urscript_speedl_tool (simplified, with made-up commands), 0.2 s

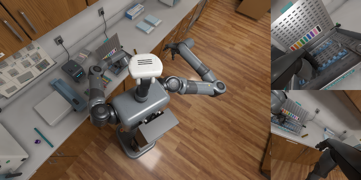R 324 873 778, 0 100 0, -52 0 85, 96, tips 17 -13 122, 29 106 123, 6 107 125, -18 107 121. L -110 1094 785, 3 100 1, 80 -2 -60, 1, tips 16 -37 123, 24 -55 125, 6 -55 124, -14 -43 56. Base. Camera 1121, 4 90 44, 100 -4 0

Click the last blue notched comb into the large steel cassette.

right: speedl(in_tool([0.000, 0.000, 0.000, 0.00, 0.00, 0.00]), a=5)
right: rq_move(0)
right: set_thumb([0.000, 0.000, 0.000])
right: set_index([0.000, 0.000, 0.000])
right: set_middle([0.000, 0.000, 0.000])
right: set_ring([0.000, 0.000, 0.000])
left: speedl(in_tool([0.003, -0.003, -0.017, 0.00, 0.00, 0.00]), a=5)
left: rq_move(255)
left: set_thumb([0.000, 0.000, 0.000])
left: set_index([0.000, 0.000, 0.000])
left: set_middle([0.000, 0.000, 0.000])
left: set_ring([0.000, 0.000, 0.000])
set_base([0.000, 0.000, 0.00])
